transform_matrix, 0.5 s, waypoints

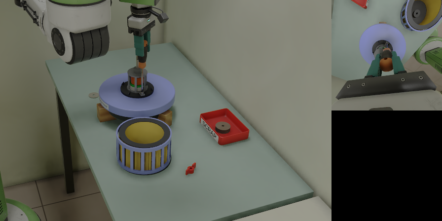R 352 448 280, 5 -1 -100, -22 -98 0, 31. Base. Camera 760 -981 998, -18 82 -54, 97 24 3
matrix: 0.975 -0.217 0.045 0.352 -0.216 -0.976 -0.012 0.448 0.047 0.002 -0.999 0.280; gripper: 0.031
base: 0.000 0.000 0.000

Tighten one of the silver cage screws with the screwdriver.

matrix: 0.203 -0.979 0.011 0.350 -0.978 -0.203 -0.047 0.447 0.049 -0.001 -0.999 0.276; gripper: 0.021
